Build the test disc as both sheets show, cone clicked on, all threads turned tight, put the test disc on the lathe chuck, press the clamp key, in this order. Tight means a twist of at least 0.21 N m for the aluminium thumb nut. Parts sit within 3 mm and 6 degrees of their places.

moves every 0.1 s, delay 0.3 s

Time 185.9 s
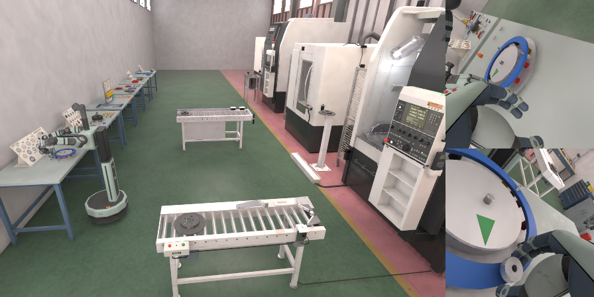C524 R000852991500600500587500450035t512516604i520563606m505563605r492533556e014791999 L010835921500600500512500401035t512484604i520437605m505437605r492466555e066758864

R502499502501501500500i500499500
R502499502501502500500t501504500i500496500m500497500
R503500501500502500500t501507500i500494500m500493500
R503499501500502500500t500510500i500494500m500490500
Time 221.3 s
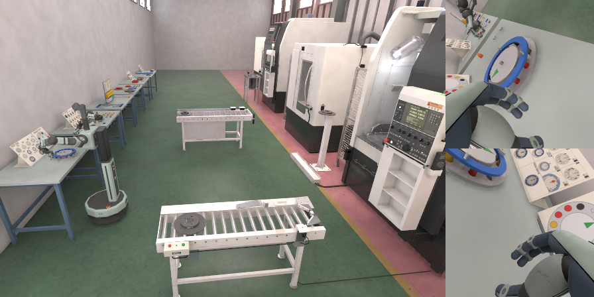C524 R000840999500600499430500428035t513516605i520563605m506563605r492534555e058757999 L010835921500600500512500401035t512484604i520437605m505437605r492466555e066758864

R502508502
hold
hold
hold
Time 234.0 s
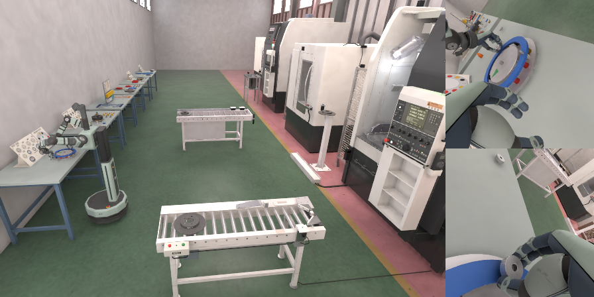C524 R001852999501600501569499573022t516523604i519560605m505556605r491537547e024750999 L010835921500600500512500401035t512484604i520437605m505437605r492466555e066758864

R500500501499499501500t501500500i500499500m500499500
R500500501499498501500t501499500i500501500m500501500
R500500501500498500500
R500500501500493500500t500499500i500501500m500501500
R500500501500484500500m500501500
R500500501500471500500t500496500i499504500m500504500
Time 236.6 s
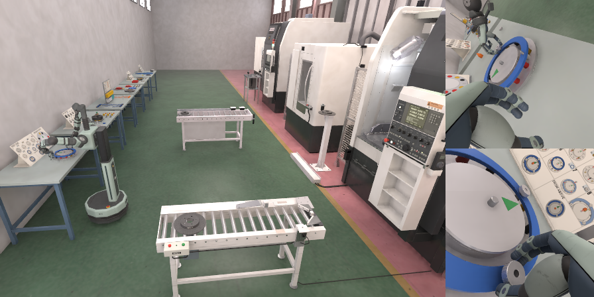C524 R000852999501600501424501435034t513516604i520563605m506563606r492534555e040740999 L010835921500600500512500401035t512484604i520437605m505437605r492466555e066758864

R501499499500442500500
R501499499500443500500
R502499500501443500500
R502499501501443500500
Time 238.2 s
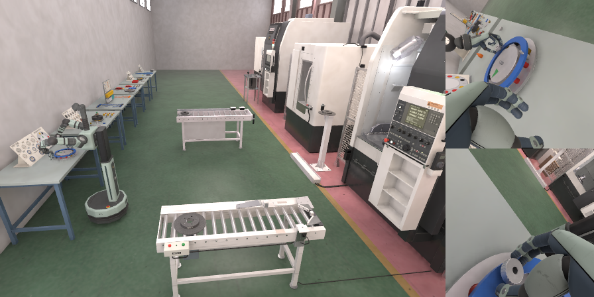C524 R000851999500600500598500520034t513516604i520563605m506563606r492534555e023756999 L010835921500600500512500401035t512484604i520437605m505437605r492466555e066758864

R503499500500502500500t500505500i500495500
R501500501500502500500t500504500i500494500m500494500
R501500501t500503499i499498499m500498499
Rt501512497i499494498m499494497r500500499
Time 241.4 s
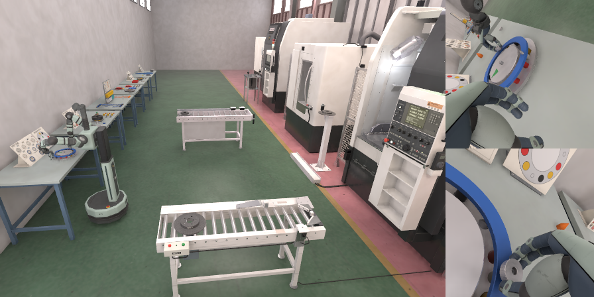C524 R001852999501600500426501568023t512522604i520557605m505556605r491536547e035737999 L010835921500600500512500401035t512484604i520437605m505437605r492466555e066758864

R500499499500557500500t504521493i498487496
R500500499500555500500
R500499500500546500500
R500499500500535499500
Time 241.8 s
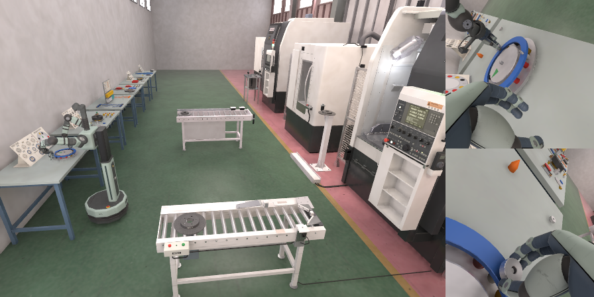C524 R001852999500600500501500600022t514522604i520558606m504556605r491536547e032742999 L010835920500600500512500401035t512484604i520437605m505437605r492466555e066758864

R500499500500519499500t502521493
hold
hold
Rt501515496i499491498m500493498
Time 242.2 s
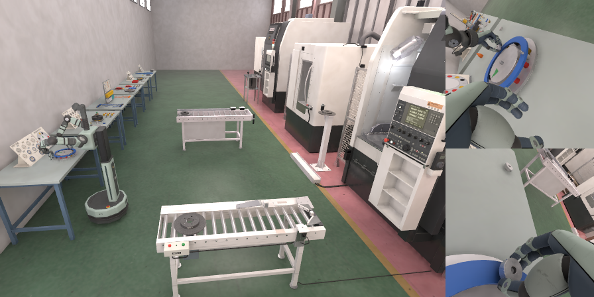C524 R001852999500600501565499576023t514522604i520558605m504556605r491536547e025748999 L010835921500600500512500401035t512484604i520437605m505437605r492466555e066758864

R501499500500498501500t500504499i500497499m500498499
R501499500499497501500t500499500i500501500m500501500
R501499500499496500500
R501500501500489500500t500499500i499500500
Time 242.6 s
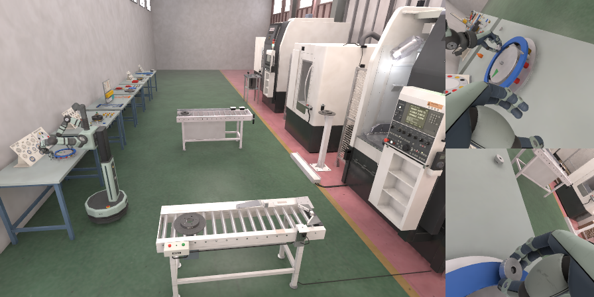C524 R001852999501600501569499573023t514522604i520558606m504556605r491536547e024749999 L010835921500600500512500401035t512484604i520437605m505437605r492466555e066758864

R501500501500478500500t500499500i499500500m500501500
R501500501500463500500t500497500i500503500m500503500
R500499501500451500500t499495500i500505500m500505500r500499503
R501499501500446500500t499496500m501505499r501498505
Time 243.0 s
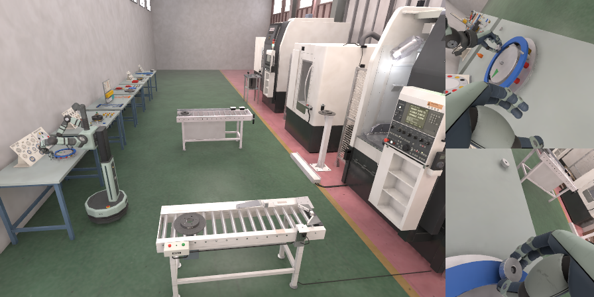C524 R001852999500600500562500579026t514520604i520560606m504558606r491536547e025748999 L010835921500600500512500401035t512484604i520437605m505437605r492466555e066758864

R501500502500444500500i500501499m501503499r501498506e513487494
R500500502500443500500i501498500m501500500r500499505
R500500501500444500500t499500500r500500504
R500500501499448501500
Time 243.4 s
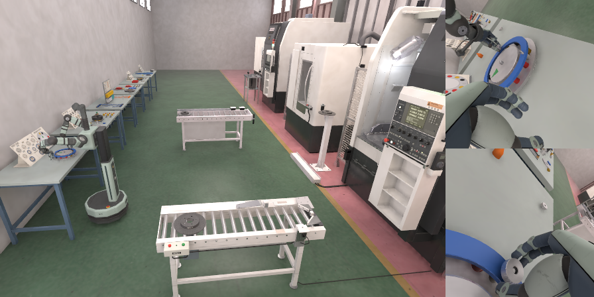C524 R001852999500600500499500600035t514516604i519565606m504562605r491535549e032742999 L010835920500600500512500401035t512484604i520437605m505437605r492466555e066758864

R500500501499451500500
R500500501500456500500r500500501e497492545
R500499501500463501500
R501499501499467501500
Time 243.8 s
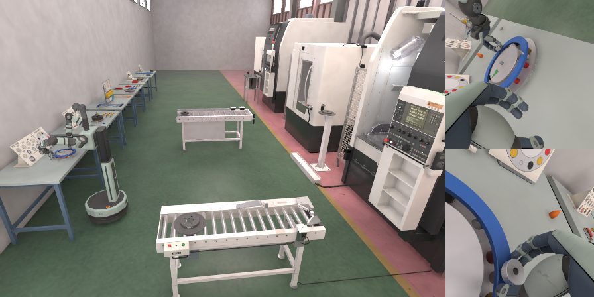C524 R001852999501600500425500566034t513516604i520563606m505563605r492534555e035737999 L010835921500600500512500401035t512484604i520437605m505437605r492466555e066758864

R501499501499468500500
R501500501500467500500
R500500500500465500500e512510555
R501500500500465500500e507507530
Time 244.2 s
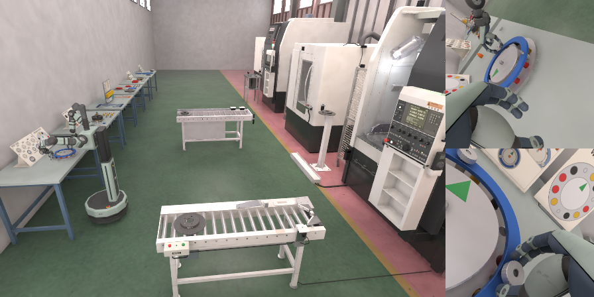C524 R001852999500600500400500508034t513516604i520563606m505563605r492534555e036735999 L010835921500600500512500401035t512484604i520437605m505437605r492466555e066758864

R501499500500460500500
R500499499500451500500
R500499500499444501500
R501499501499442500500
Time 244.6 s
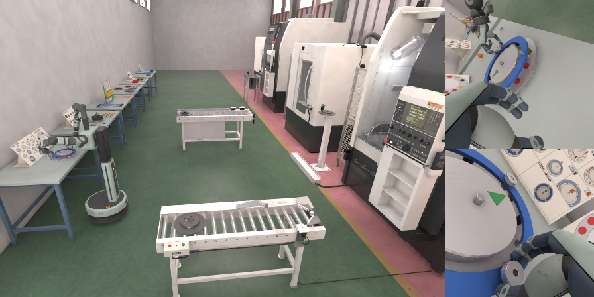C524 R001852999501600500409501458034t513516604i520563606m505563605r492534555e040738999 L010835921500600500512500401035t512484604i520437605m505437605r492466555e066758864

R501499501500443500500
R501499500500443500500
R502500500500443500500
R502500500500443500500
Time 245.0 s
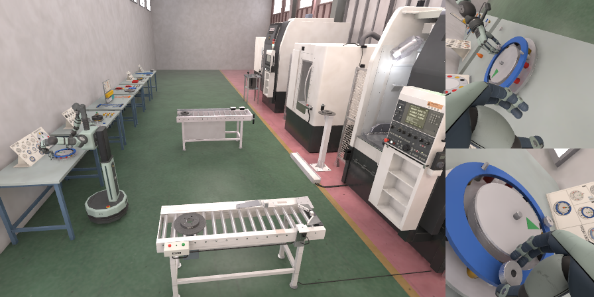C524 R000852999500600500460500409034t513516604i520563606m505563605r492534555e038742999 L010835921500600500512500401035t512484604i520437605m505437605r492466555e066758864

R502499500500443499500
R502499500501443499500
R502500499501443500500
R502500499500443500500
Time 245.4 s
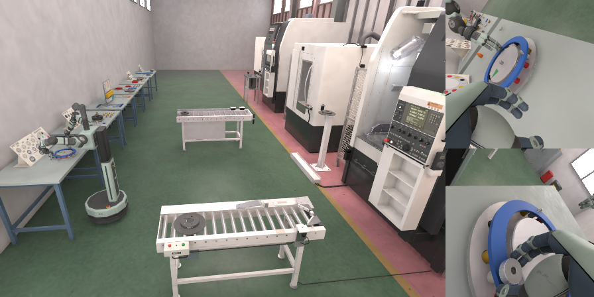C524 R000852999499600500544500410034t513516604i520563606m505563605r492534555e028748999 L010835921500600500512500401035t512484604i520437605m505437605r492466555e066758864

R501500500500448500500
R501499500500458500500
R501499500500473500500
R502500501500488500500
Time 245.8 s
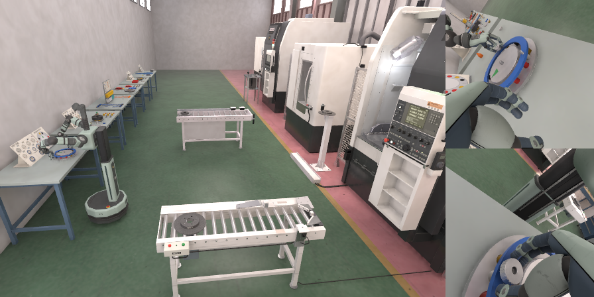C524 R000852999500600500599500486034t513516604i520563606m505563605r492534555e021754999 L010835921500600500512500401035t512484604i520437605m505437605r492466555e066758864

hold
hold
hold
R501499501500501500500t500503500i500495500m500496500
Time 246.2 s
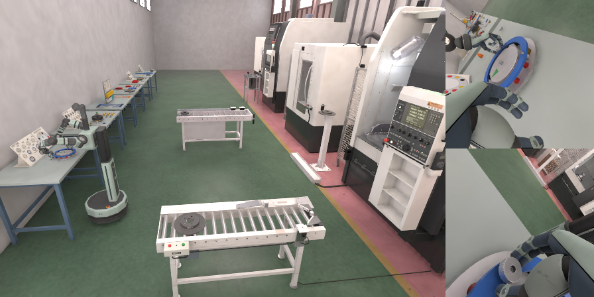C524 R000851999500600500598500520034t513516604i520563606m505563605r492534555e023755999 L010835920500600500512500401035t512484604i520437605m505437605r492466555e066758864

R501499502500502500500t500507500i500493500m500495500
R501500502500502500500t500510500m500495500
R501500502500502500500t500504500i499498500m500495500
Ri499496499m500498499
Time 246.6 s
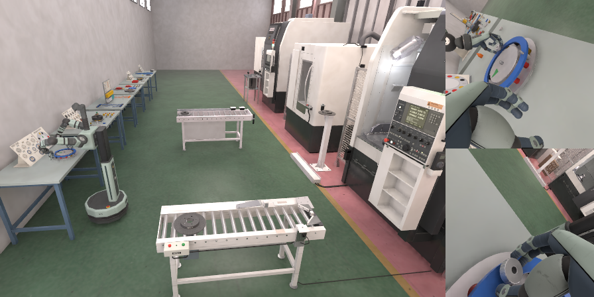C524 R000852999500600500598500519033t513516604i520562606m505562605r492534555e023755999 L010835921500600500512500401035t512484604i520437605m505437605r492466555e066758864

R501500501500503500500t501511497i499491498m500494498r500500498
R501500500500512500500t502519494i499488496m500491496
R500500501500523500500r500500497
R501500501499538501500t502520494i498487497m499489497
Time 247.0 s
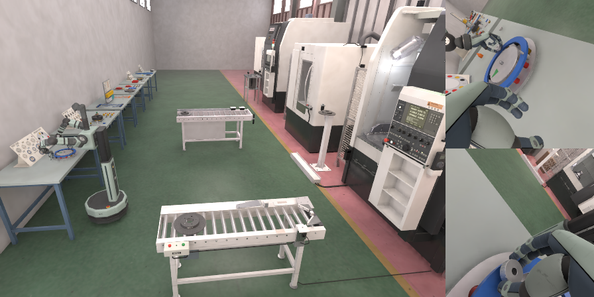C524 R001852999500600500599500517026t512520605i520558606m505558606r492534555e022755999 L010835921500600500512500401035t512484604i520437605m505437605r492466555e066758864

R501499501500550501500t503519494m499489496r500500498
R501499501500555500500t503520493i497487496r500500498
R501500501500556500500t503517495i497489497m500491497r500500498
R501500500500557501500t503519494i497488496m500490496r500500498
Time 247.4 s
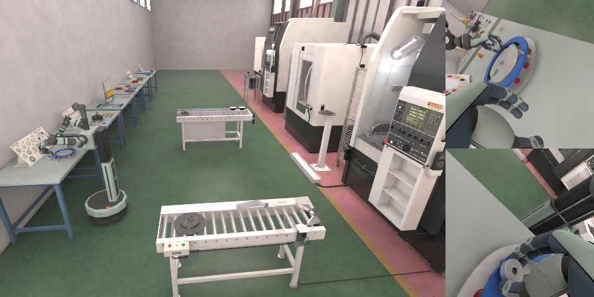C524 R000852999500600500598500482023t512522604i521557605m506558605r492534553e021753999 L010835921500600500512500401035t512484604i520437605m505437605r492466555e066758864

R501499500500557501500t504522493i498486496m500489496r500500498
R501500500500557500500t503519495i498488497m500491497r500500498e525488538
R500500500500556500500t503519494r500501498
R501500500500556501500t503520494
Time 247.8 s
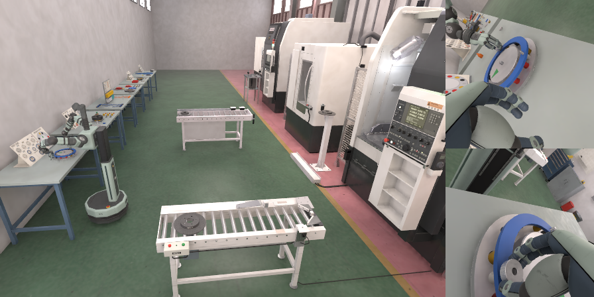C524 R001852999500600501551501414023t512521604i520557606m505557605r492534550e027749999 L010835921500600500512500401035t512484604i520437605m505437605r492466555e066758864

R501500500500557501500t503523492i498487496m499490496r500501499
R500500500500557500500r500501499
R500500500500555500500
R500500500501548500500t504523492
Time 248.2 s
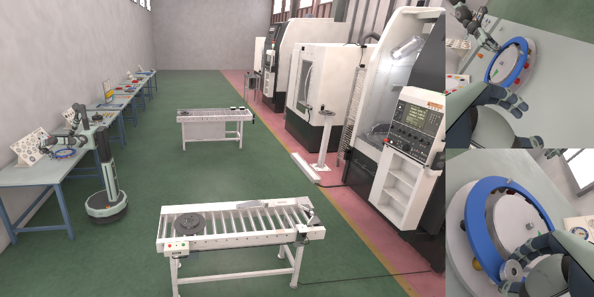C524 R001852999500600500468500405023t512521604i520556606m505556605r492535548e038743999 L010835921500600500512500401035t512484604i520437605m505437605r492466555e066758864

R500500500501540500500e490491470
R500500500501536500500t504521494i498488497m500491497
R501500500500534501500t504523492i498487496m500490496
R501500500500533501500
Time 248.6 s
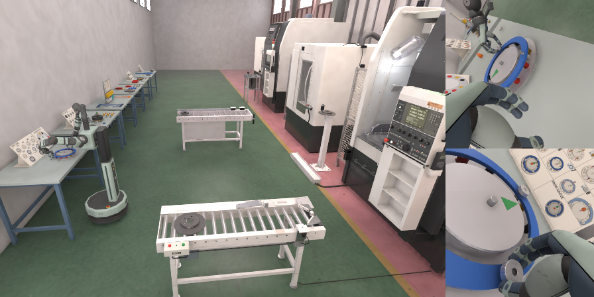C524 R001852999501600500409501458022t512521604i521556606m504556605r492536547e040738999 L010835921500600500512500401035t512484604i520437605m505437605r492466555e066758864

R501500500500533500500
R501500501500534500500
R500500501500538500500e500508443
R500500501500542500500
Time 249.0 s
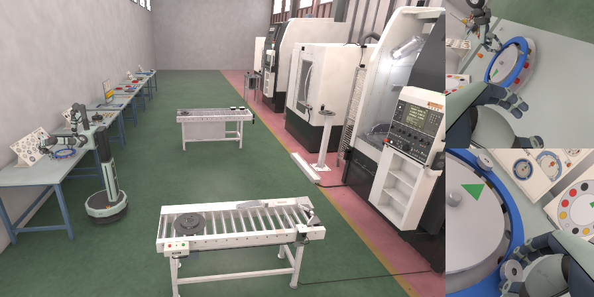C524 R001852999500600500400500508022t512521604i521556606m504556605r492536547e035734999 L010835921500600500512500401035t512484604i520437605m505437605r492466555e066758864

R500500501500546500500e499510473
R500500501500552500500e494511491
R501500501500557500500
R501500501500559500500
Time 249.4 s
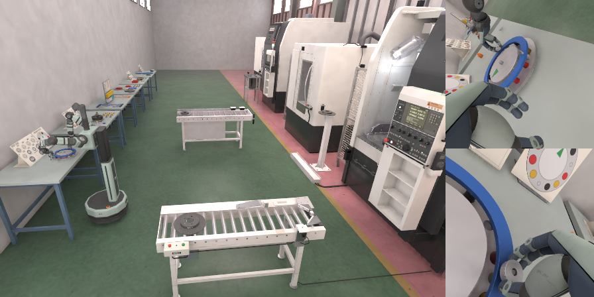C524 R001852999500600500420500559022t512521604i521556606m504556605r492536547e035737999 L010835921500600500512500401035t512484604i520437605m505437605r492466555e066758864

R501500501500558500500
R501500501499558500500
R501500501499553500500
R501499500499543500500
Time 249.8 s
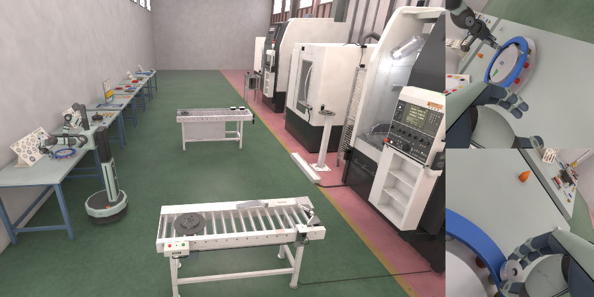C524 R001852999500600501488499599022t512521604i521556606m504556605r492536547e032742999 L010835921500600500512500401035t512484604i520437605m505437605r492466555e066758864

R501499500499529500500
R501499501499513499500
hold
R501499500
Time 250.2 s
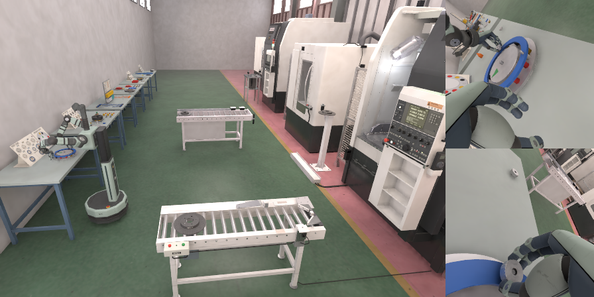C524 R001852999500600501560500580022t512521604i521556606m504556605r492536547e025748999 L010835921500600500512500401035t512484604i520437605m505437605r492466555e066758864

hold
hold
R501499501500499501500t503518495i497490497m500493498
R501499501500498501500t501506499i499496499m500497499
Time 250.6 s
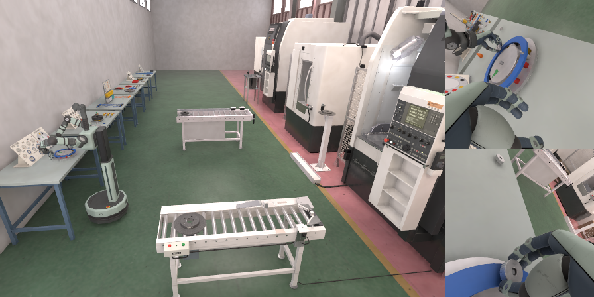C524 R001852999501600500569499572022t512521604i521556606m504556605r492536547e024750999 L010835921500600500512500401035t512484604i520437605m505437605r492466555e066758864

R501499500500498500500t500499500i501500500m500501500
R501500500500496500500i501500500
R501500501500489500500i500501500m500501500
R501499501500478500500t500499500
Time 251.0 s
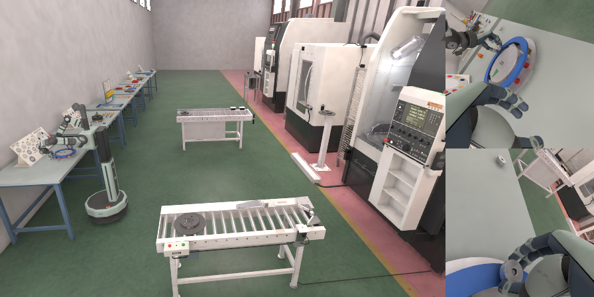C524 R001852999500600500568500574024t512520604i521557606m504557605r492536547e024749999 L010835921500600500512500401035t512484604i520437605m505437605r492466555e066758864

R501500501500463500500t500497500i500503500m500503500
R501500501500452500500t500495499i499507499m500506499r500499502
R501499501500446500500t500496500i499505500m501506500r500499504
R501499501500444500500t500499500i499503499m501503500r500499504
